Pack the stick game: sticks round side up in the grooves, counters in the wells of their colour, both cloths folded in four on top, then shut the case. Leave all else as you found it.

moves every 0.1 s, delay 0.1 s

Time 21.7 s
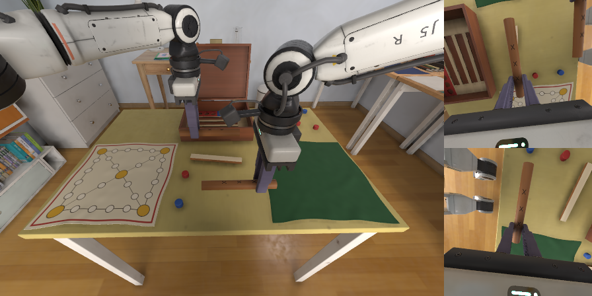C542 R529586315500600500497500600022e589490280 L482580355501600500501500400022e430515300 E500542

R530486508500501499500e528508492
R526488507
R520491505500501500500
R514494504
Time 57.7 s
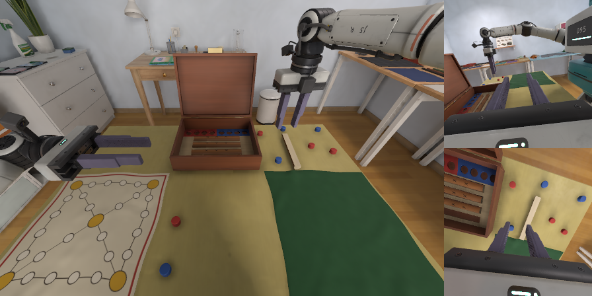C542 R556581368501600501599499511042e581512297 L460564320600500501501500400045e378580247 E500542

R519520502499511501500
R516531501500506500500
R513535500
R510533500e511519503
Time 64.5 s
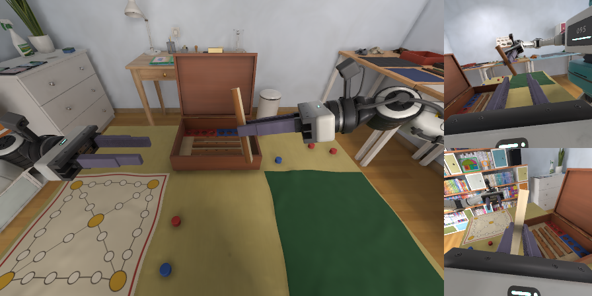C542 R511559333407530522530524593022e629541266 L460564320600500501501500400045e378580247 E500542

R482491485510490509500e494517507
R483491485510490510500
R484491485509491509500
R485492486508492508500
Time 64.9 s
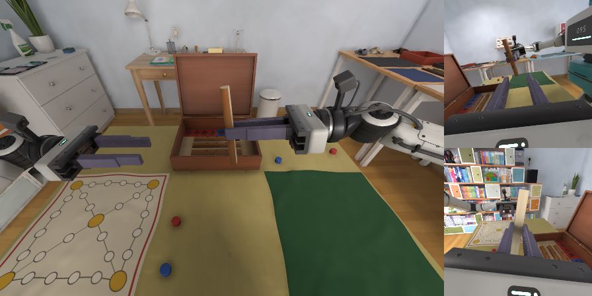C542 R503556326402514511513512598022e626550269 L460564320600500501501500400045e378580247 E500542

R488493488507493507500
R491495491506494506500
R494497494504496504500
R495498496502498503500
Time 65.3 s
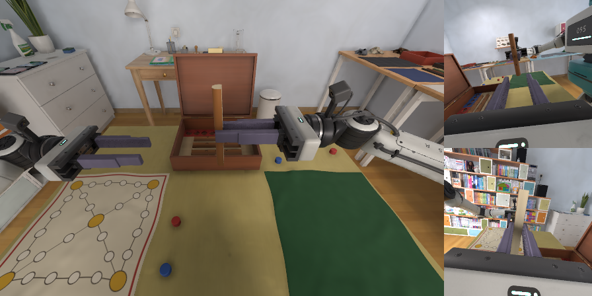C542 R498553321400502501501502600022e623557272 L460564320600500501501500400045e378580247 E500542

R498499499501499501500
hold
R500500500
hold
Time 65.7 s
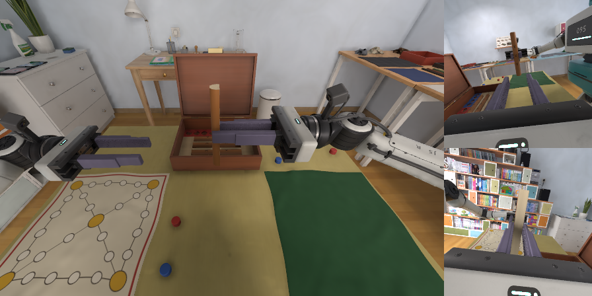C542 R497552320400500499499500600022e622559273 L460564320600500501501500400045e378580247 E500542

L500500500500500500495
L502500500
L506500500
L510500500
L514500500
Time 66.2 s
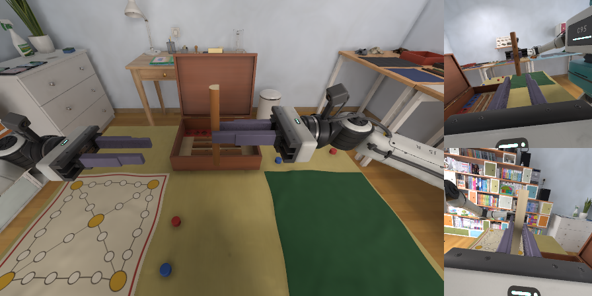C542 R497552320400500499499500600022e622559273 L462564320600500501501500400040e378581248 E500542

L519500500
L524500500
L527500501
L528500501
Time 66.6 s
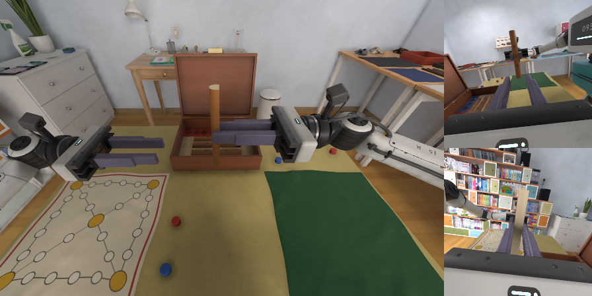C542 R497552320400500499499500600022e622559273 L470564320600500500500500400040e381583250 E500542

L529500500
L529501500e506503509
L528500501500499501500e507503510
L528500501e509505511
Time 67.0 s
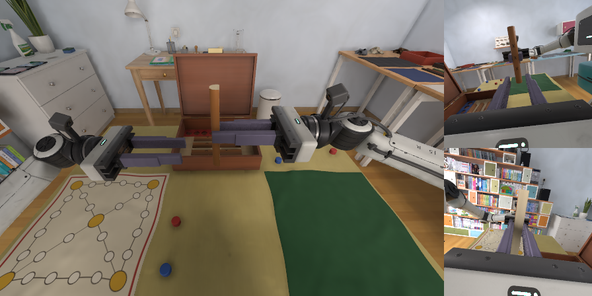C542 R497552320400500499499500600022e622559273 L483564320600500500500500400040e385585254 E500542

L527500500e510505511
L525500500e509504510
L520500501e508503509
L516501501e507502507
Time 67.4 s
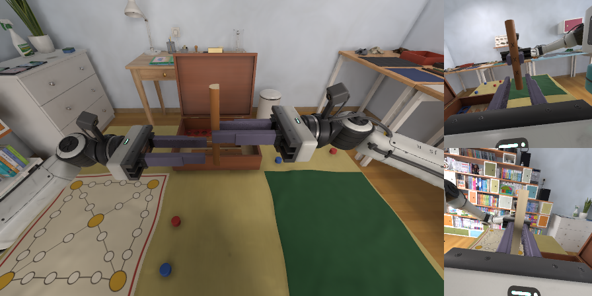C542 R497552320400500499499500600022e622559273 L494564320600500501501500400040e389587259 E500542

L511500500
L507500500
L503500500
hold
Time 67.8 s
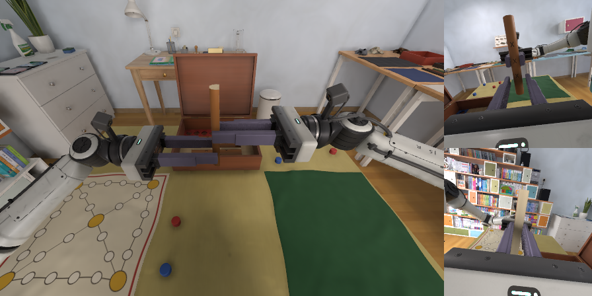C542 R497552320400500499499500600022e622559273 L500564320600500501501500400040e391588262 E500542

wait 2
L500500500500500500494
L501500500
L501500500500500499500
hold
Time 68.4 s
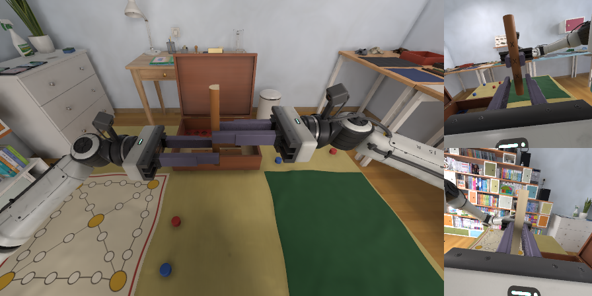C542 R497552320400500499499500600022e622559273 L500564320600500501501500400034e391588262 E500542

hold
hold
hold
hold
L500500500500500500466
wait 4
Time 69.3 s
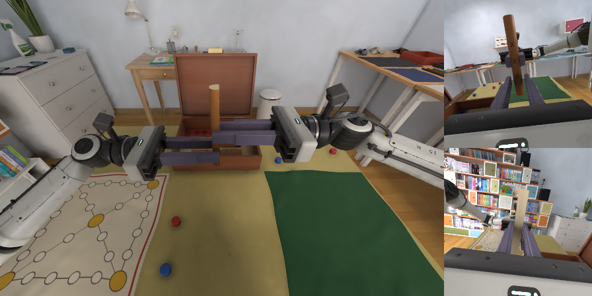C542 R497552320400500499499500600022e622559273 L500564320600500501501500400024e392589261 E500542

hold
hold
hold
R500500500500500500523
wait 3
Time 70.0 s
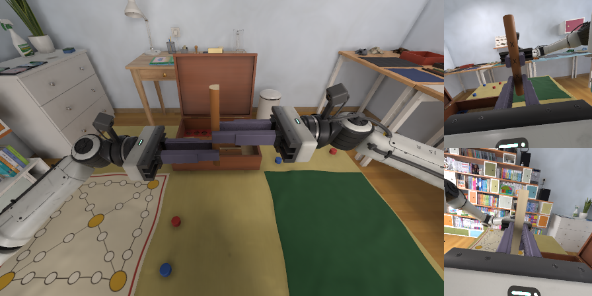C542 R497552320400500499499500600032e622559273 L500564320600500501501500400022e392589261 E500542

hold
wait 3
R504500500
R509500500
R516500500
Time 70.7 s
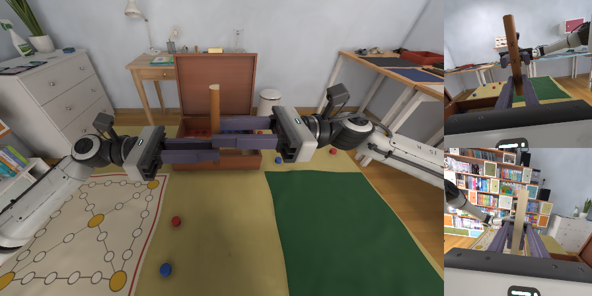C542 R498552320400500499499500600045e622559272 L500564320600500501501500400022e392589261 E500542

R522500500
R530500501
R536501503499501500500
R538504509498505498500
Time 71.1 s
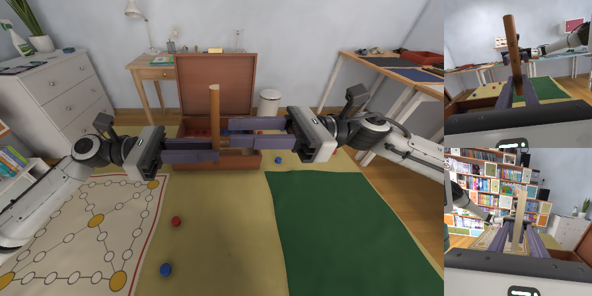C542 R507552320400500499499500600045e626558266 L500564320600500501501500400022e392589261 E500542

R537507515496508495495
R529509520494511494500 L500500501500500502500
R520511524493513493500 L499501503500500503500
R515511525493513493500 L499503504500501505500
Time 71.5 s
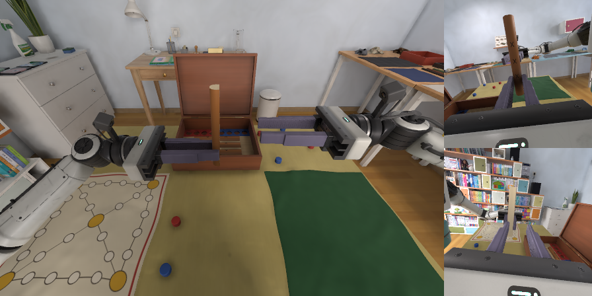C542 R523555326401506511511506599042e632554257 L500564320600501501501500400022e391588262 E500542

R514511525493513493500 L499504506500501508500
R514512525493514493500 L498504509500500511500
R515512524493514492500e503486497 L497505510499500514500
R515511524493514492500e502486499 L496506512499500515500
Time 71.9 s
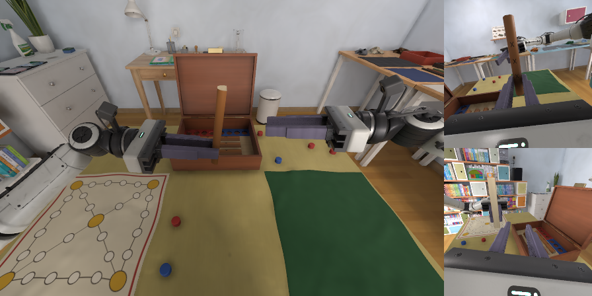C542 R529560337406519529532514594040e634550255 L500566323599512500500500400022e390584266 E500542

R516511524493514493500e502487499 L496507513500500516500
R515512523493514493500 L496507513499501516500
R516511523493514493500 L496506513499501516500
R516511523493514493500 L496506512500500516500
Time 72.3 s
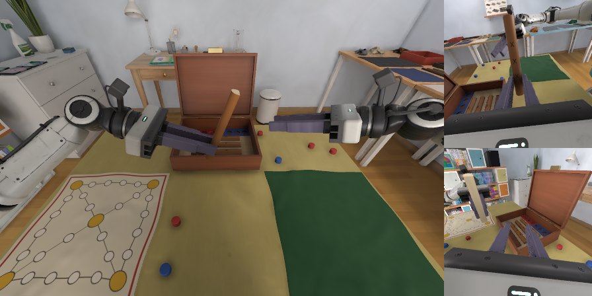C542 R536565348417533545552519583040e634544255 L498568328594535499500498400022e391574275 E500542

R516512523493514492500 L495506512500500516500
R516511523493514492500 L495506513499500516500
R517512523493514493500 L495506513499500516500
R518512523493514493500 L495505512499501516500
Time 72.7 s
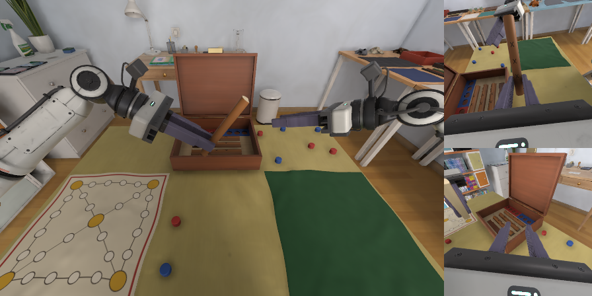C542 R543570358432547556570520569040e633539259 L496571334582557498500497400022e395564284 E500542

R518511522493514493500 L494505512500501516500
R518511522493514493500 L494505513500500516500
R517512522492514492500 L494505513499500516500e518475516
R517511522492514492500 L494505513499500516500
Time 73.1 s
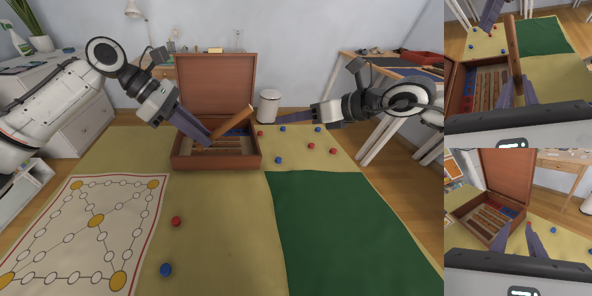C542 R550575367450559563584518551040e630535265 L494574339566575497499496400022e402555292 E500542

R518510521493514493500 L493505512500501516500
R518511520494514493500 L493505512500501517500
R518511520494514493500 L493504513500500517500
R517510520493514493500e479487522 L493503513500500516500
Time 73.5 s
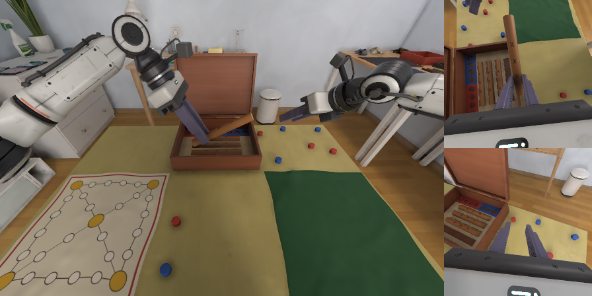C542 R558580377470571564595512530040e623531274 L491576345546589495499495400022e412545299 E500542

R517511521493514492500e476490524 L493503512499500516500
R516515523494513492500e474496525 L493503512499501516500
R514522526494512494500e472500524 L494504513500501516500
R509526527496508496500e473508523 L494510512500500516500
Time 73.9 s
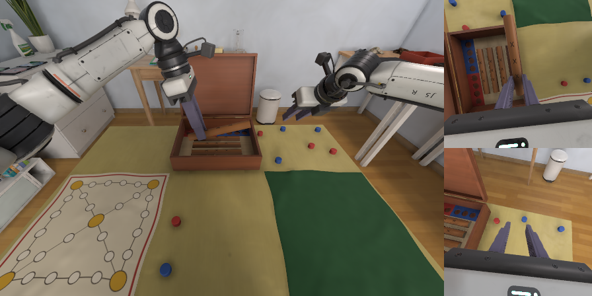C542 R566585386492579560600503509040e613528284 L487577350522597493500493400022e425537303 E500542

R504528524e478513519 L493518510500500515500
R502526520500501499500 L495527506500501510500
R500520516 L498534502500501505500
R499514511 L499535500500500502500
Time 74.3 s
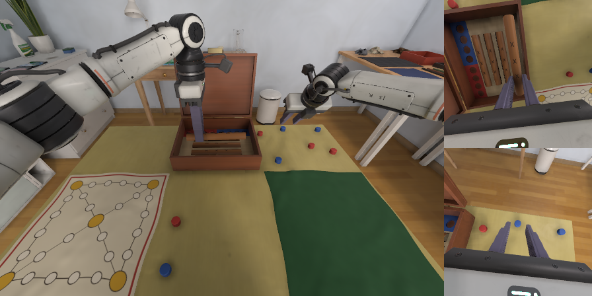C542 R568597397499582557600500501040e603532292 L485585354502600492501492400022e436535304 E500542

R499508507 L500532498
R500504503 L500526498
R500501501 L500521498
L500514498
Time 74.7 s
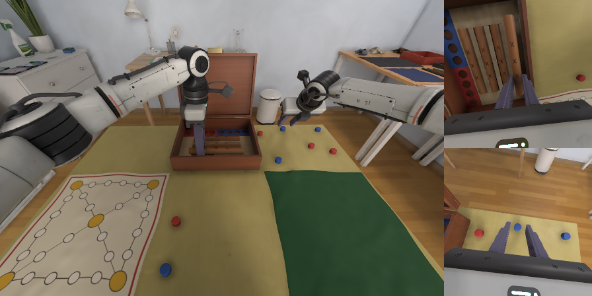C542 R568601400499582557600500501040e600535294 L485599354500600492501492400022e435542304 E500542

L500509499
L500504500
hold
hold
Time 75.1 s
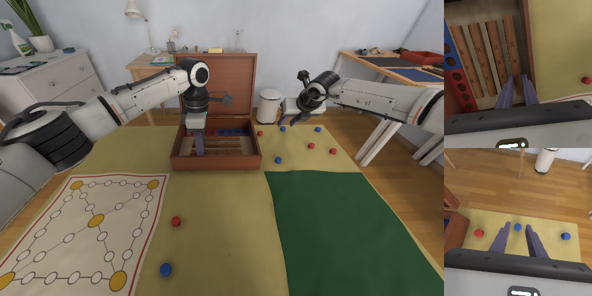C542 R568601400499582557600500501040e600535294 L485603354500600492501492400022e434545304 E500542

L500501500
L500502500
L500503500
L500504500
L500505500501499500500
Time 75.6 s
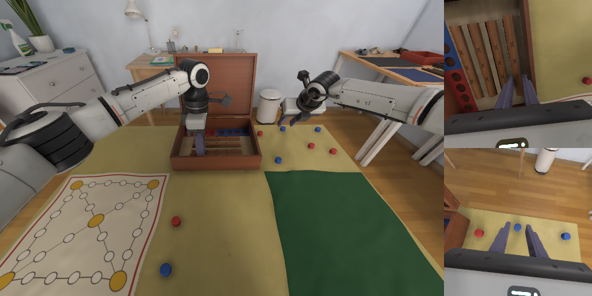C542 R568601400499582557600500501040e600535294 L485604354500600493501493400022e434545304 E500542

L500504500
L500503500
L501503500e498498499
hold
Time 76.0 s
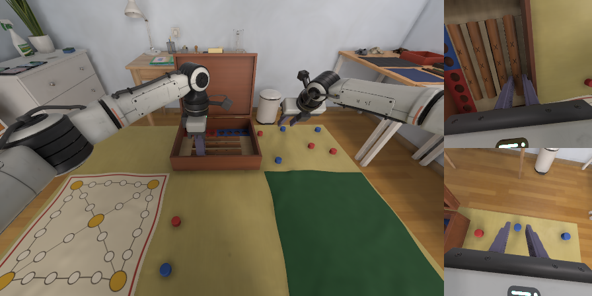C542 R568601400499582557600500501040e600535294 L485606354500600493502493400022e433546304 E500542

hold
hold
L500500500500500500510
L500500500500500500505
hold
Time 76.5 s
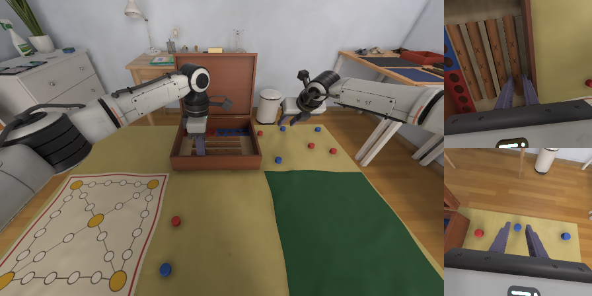C542 R568601400499582557600500501040e600535294 L485606354500600494502494400022e433545304 E500542

hold
hold
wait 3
L500496500
L500492501
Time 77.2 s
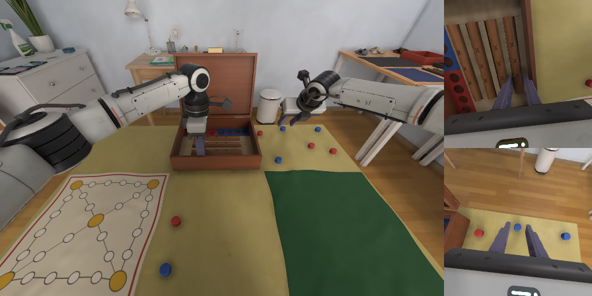C542 R568601400499582557600500501040e600535294 L485606354500600494502494400027e433546304 E500542

L500486501
L500481501
L500474502
L500469501
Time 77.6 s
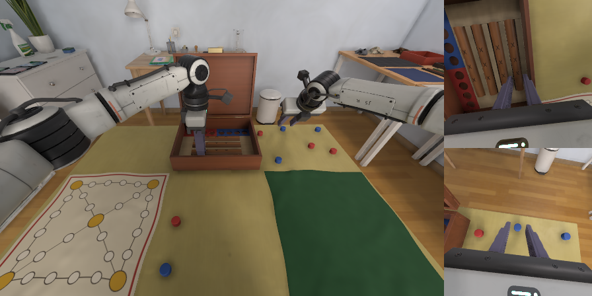C542 R568601400499582557600500501040e600535294 L485601354500600494502494400027e434543304 E500542

L499465498500501499500
L497465494500502499513
L493474483499503497500e478483496
L490484472499505496500e464488493
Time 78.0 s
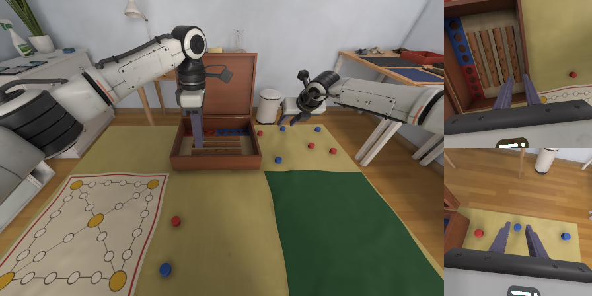C542 R568601400499582557600500501040e600535294 L484586353501600494500494400027e434536304 E500542

L487494466499506495500e459493491
L488500463499507495500e458500488
L488502462498507494500e461504487
L488503462498507494500
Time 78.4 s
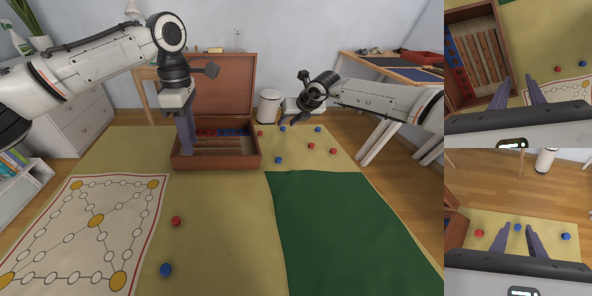C542 R568601400499582557600500501040e600535294 L479582339507600493491494401040e416533300 E500542

L487503463498507495500
L488503463498507495500
L490504462498507494500
R500500500500500500494 L491506461498507494500
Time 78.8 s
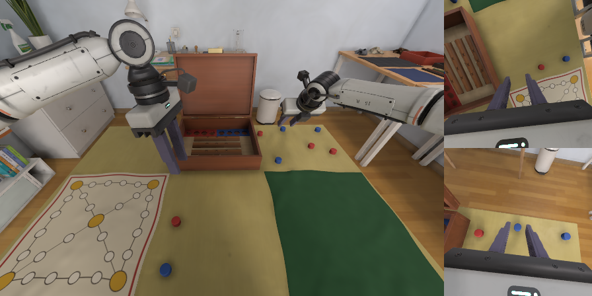C542 R568601400499582557600500501040e600535294 L474583323514599491480494402040e402536293 E500542

R500501500 L494509462498508494500
R500502501 L496511462498509494500e476509481
R500503502 L498512463498509493500
R500504503 L500513463498510493500
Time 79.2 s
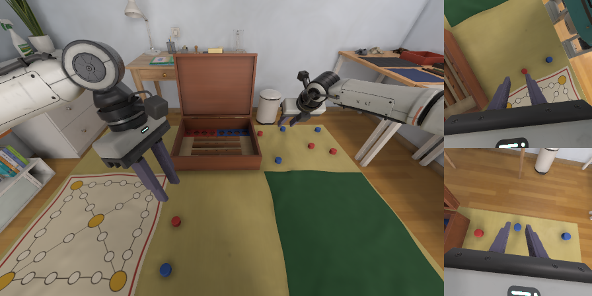C542 R568601401499582557600500501034e600535294 L471586307522597487468495405040e390541285 E500542

R500506504 L501514463498510494500
R500507504 L500514463498509494500
R500506503 L500513465499509494500
R500506503 L500512468499508494500
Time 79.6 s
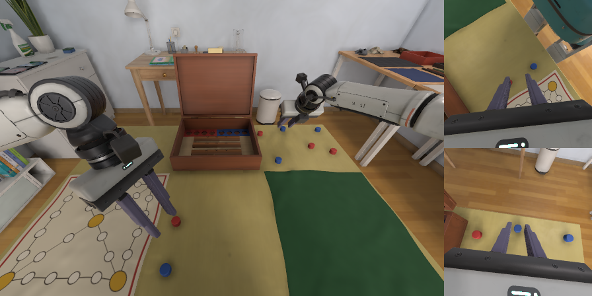C542 R568604402499582557600500502034e598537295 L471592290529594481455496411040e383546277 E500542

R500506503 L500510473499507495500
R500505503500501500500 L500508479499506496500
R500503503 L500505486499504497500
R500503502 L500503491499502498500
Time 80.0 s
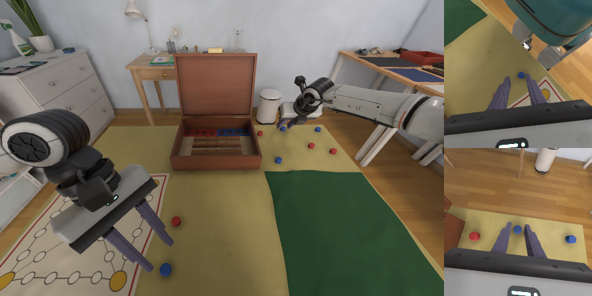C542 R568606404500582557600500501034e596538296 L471597277534591477444500417040e377550270 E500542

hold
hold
L500500500
hold
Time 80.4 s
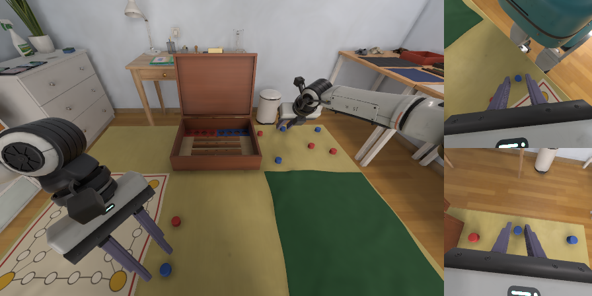C542 R568607404500582557600500501034e596539297 L471598276535591476443500418040e377550269 E500542

R501500500500500500466
hold
hold
hold
hold
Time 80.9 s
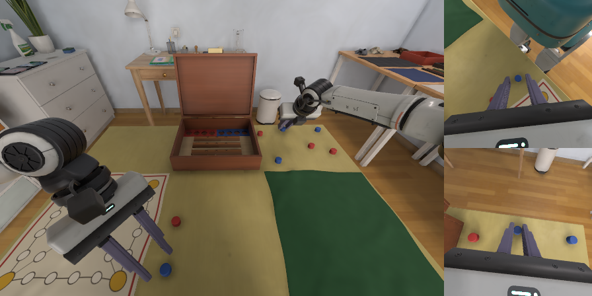C542 R568607404500582557600500501020e596539296 L471598276535591476443500418040e377550269 E500542

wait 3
R500497498
R500494496
R500488494
R499484492
R500478488
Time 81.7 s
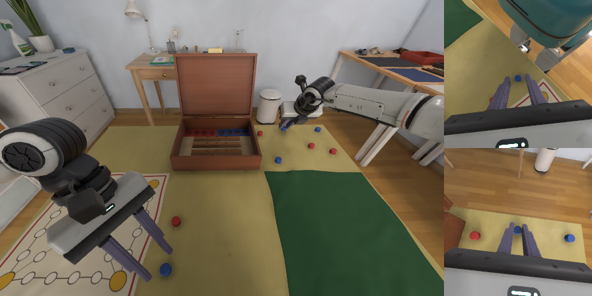C542 R568604402500582558600500501020e598537295 L471598276535591476443500418040e377550269 E500542

R500474486
R499471484
R496470484
R488473485
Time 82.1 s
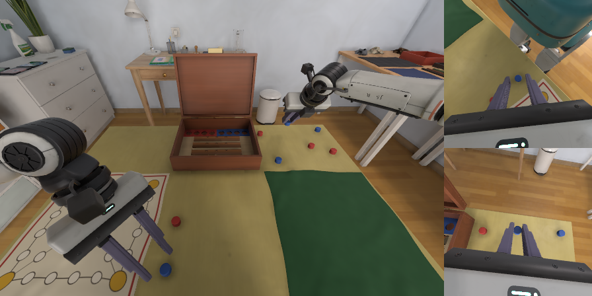C542 R568593396500582558600500500020e604531292 L471598276535591476443500418040e377550269 E500542

R478479488
R470489493500499500500
R465496497
R463500499e479494511
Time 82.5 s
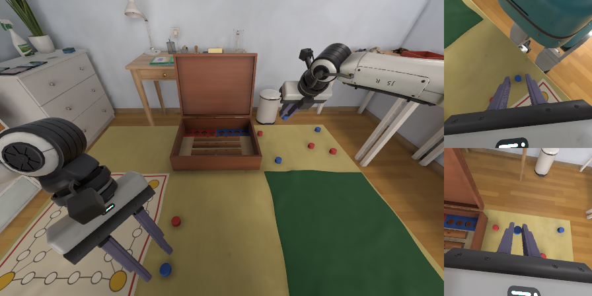C542 R560584391500582558600500501020e603526291 L471598276535591476443500418040e377550269 E500542

R464500499
R464500499
R463500498
R463500499
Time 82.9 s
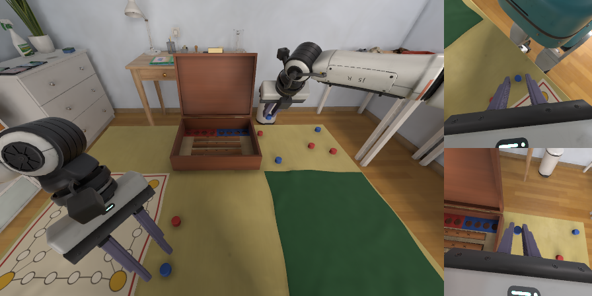C542 R544584391499582558600500501020e594524296 L471598276535591476443500418040e377550269 E500542

R464500499
R464502499
R465504500
R470512503500500501500
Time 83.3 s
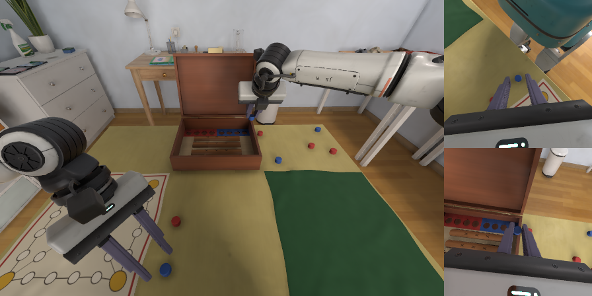C542 R528584390499582557600500501020e583524300 L471598276535591476443500418040e377550269 E500542

R477521506
R488528508
R496529508
R499525507
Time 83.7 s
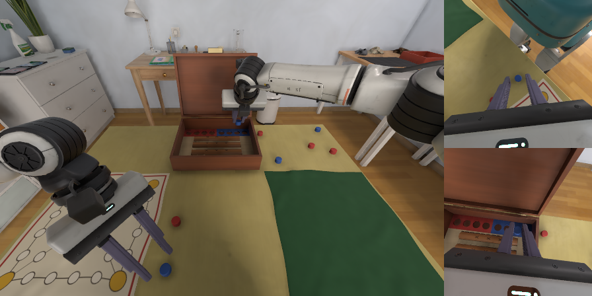C542 R518593392499582557600500501020e573529303 L471598276535591476443500418040e377550269 E500542

R500520506
R500513504
R500508503
hold
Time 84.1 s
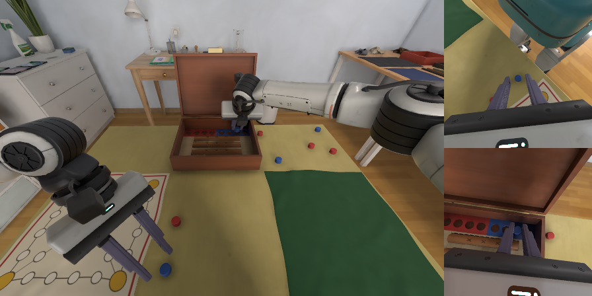C542 R517602395499582557600501501020e571534304 L471598276535591476443500418040e377550269 E500542

R500501500
hold
hold
R501501500
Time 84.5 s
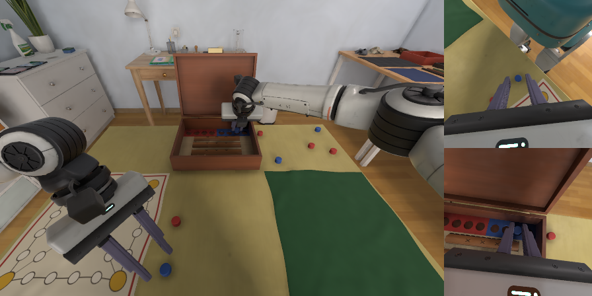C542 R517603395499582558600501501020e570535304 L471598276535591476443500418040e377550269 E500542

R501503500
R500505500500500499500
R500505501
R500504501
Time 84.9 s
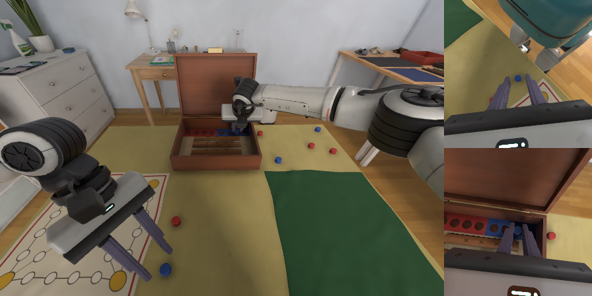C542 R517604395499582557600500501020e570535304 L471598276535591476443500418040e377550269 E500542

R500503500
hold
R500501500
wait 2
R500501500500500500510
R500501500500500500508
hold
